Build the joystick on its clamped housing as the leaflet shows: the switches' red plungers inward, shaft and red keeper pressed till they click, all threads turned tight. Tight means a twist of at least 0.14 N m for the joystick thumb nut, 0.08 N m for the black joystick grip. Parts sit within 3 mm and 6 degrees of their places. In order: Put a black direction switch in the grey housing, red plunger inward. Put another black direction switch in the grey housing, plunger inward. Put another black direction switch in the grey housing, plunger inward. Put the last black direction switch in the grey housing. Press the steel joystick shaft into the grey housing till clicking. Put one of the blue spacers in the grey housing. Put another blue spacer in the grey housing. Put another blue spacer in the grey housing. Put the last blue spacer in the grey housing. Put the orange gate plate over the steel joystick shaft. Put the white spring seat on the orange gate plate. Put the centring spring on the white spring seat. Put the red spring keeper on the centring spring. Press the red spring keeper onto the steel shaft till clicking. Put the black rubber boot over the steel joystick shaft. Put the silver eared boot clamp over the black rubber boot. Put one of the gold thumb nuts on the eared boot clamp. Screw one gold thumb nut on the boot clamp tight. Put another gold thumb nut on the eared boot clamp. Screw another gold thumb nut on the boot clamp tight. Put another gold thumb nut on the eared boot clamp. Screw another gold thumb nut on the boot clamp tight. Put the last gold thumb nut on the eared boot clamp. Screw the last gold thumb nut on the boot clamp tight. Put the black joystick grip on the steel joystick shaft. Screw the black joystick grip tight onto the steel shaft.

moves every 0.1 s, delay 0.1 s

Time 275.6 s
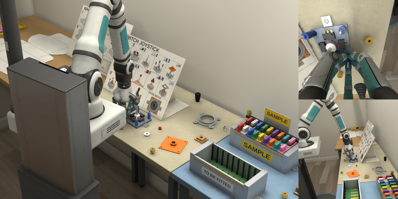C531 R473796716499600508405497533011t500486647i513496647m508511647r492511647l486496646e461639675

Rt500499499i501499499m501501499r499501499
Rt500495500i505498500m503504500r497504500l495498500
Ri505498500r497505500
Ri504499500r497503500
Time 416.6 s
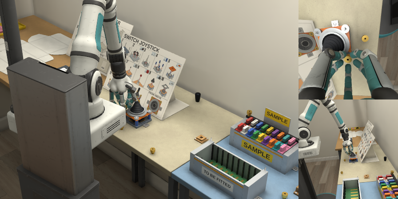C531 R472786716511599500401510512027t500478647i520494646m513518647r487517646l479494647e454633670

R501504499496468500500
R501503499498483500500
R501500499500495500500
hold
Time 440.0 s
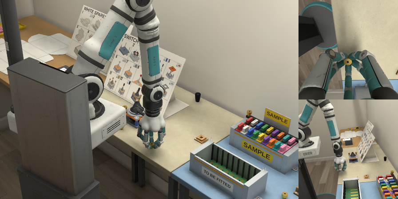C531 R502794658500600500600501493016t500482644i515495644m509512644r491513644l484495644e485632646

R495487514500453500500
R495489514500452500500
R495491514500452500500
R495493514500452500500
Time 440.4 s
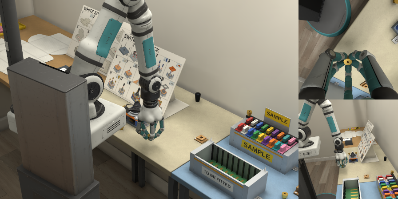C531 R500789664500600500579500561016t500482644i515495644m509512644r491513644l484495644e478628647

R495494513501452500500
R495494514501452500500
R495494514500452500500
R494494514500452500500
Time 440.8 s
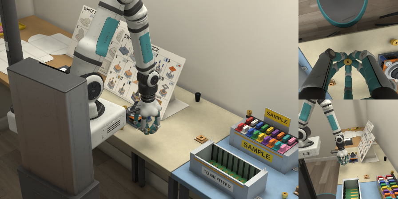C531 R498787671500600500518500598016t500482644i515495644m509512644r491513644l484495644e474627649

R494494514501452500500
R494494515501452500500i491504495r504492495
R494494515500452500500
R493494516500451500500
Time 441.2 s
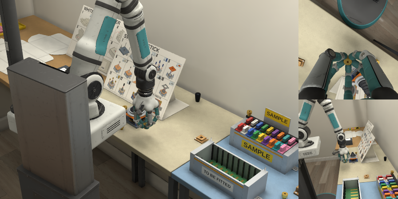C531 R495784678500600500447500585016t500482644i515495644m509512644r491513644l484495644e471627650

R493494517500451500500
R493494518500452500500
R493494519501452500500
R491495519501452500500
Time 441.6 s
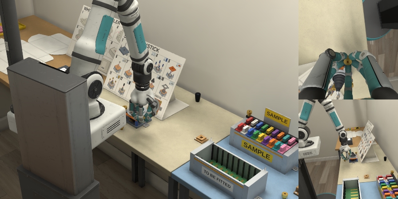C531 R492782686500600500404500526016t500482644i515495644m509512644r491513644l484495644e467626653

R491495521501453500500
R491495521500454500500
R491496520500455500500
R492498519501458500500
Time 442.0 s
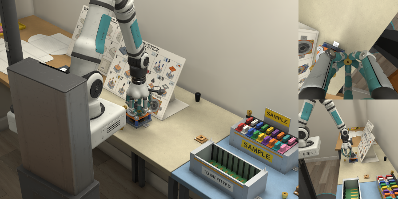C531 R488780696500600500410500457016t500482644i515495644m509512644r491513644l484495644e464627656

R493501517500463500500
R495506511500475500500
R498510505501488501500
R499508500501495501500r504493496
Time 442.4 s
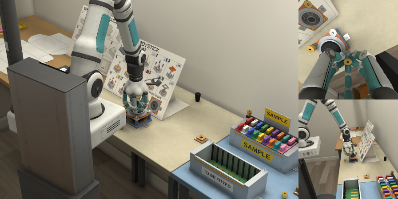C531 R486783702500600500433500426016t500482644i515495644m509512644r491513644l484495644e464630661

hold
hold
hold
hold
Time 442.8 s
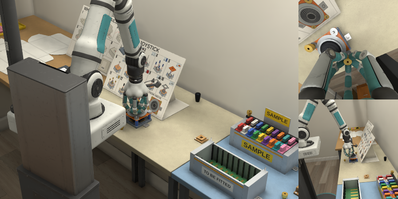C531 R486784702499600500434500425016t500482644i515495644m509512644r491513644l484495644e465630661

hold
R501499499
hold
R501499498
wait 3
R500501499500500499500
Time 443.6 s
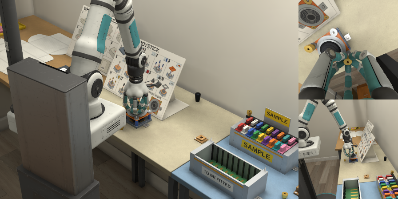C531 R486784702499600500434500425016t500482644i515495644m509512644r491513644l484495644e465630661

R501504498499500499500
R501505498
R501505499
R500504499
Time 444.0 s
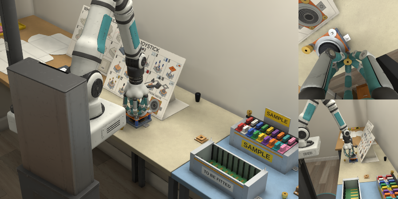C531 R486786701500600499434500425016t500482644i515495644m509512644r491513644l484495644e466631663

R500504498
R500503498
R500502499
hold
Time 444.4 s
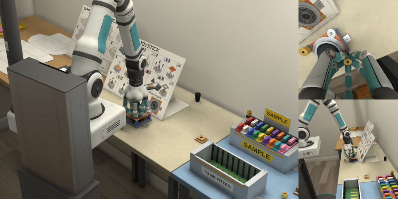C531 R486788701500600499434500425016t500482644i515495644m509512644r491513644l484495644e466632664

hold
R500500499503514500500m497492495
R500500499505530500500
R500499498505544501500
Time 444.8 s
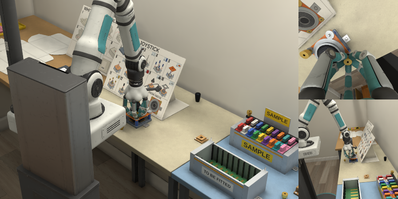C531 R486788701501600503419502441016t500483644i515495644m509512644r491513644l484495644e466632664

R500499498505553503500
R500500499505556504500i492506495m495494496r502492496l509500496
R502500500504558505500t500507497i492508495m495496498l510489497
R502500499502556506500i492508495m496497498r501493497l511488497
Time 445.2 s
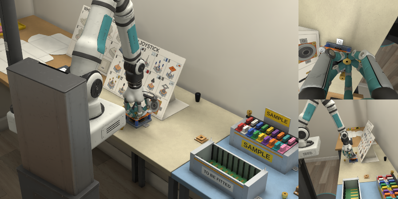C531 R485788701501600510402499519015t500482645i514494644m508511644r491512644l482501644e466631662

R502499499501553506500
R501500499501552506500m497494496r504493496l513490495
R501500499501552506500
R501500498500551506500i491501495m498491496r506496496l511494495
